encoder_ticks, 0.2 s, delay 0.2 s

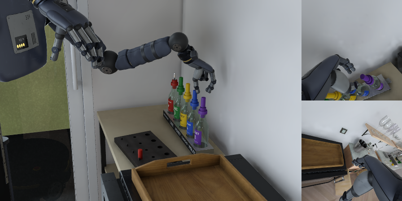R joints -7 133 23 126 101 -51 56, 456 -255 565, 0 0 -100, 100 0 0, 96, tips 15 -12 123, 21 106 124, 4 106 125, -13 107 122, -28 104 102. L joints 25 33 -3 90 9 -85 39, 584 459 266, 0 0 -100, -76 -65 0, 29, tips 15 -25 125, 23 -69 125, 6 -68 125, -10 -40 66, -22 -39 59. Torso joints 898. Base. Camera 939 -1048 819, -33 87 -36, 93 36 0
1972,3560,2312,3478,3200,1471,2691,96,15,-12,123,21,106,124,4,106,125,-13,107,122,-28,104,102,2327,2422,2019,3076,2156,1080,2487,29,15,-25,125,23,-69,125,6,-68,125,-10,-40,66,-22,-39,59,898,0,0,2048

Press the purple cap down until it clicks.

1971,3560,2311,3477,3200,1472,2690,96,15,-12,123,21,106,124,4,106,125,-13,107,122,-28,104,102,2356,2407,2005,3032,2147,1102,2486,28,15,-25,124,23,-69,125,6,-69,126,-10,-40,65,-21,-39,59,898,0,0,2048
